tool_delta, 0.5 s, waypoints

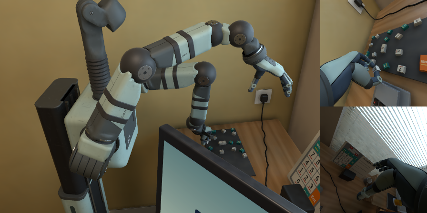R 291 501 801, 0 100 0, 99 0 -16, 81, tips 13 -10 103, 18 89 104, 3 90 105, -11 90 102. L 165 1015 1173, 1 100 -2, -53 -1 -85, 7, tips 14 -26 91, 15 -51 92, 6 -38 53, -8 -35 47. Base. Camera 1065, -3 56 83, 100 6 0

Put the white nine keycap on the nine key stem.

R500500500500500500500 L444586508501500429493t501494497i501506497m500500500r500500501
